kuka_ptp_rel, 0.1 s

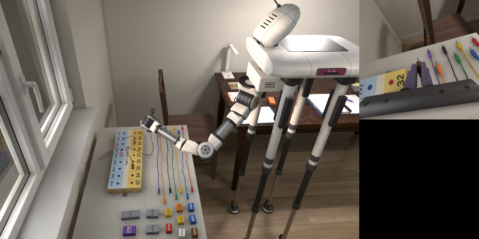R joints -41 51 72 89 -90 -74 -123, 775 -198 852, -2 -76 -64, -100 4 -1, 11. Torso joints 673. Base. Camera 735 1275 1907, -8 -82 -56, -100 8 2

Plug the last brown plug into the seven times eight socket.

PTP_REL {A1 1.13, A2 4.18, A3 -1.47, A4 -1.72, A5 -2.49, A6 -3.70, A7 1.06}
GRIP(0.0)
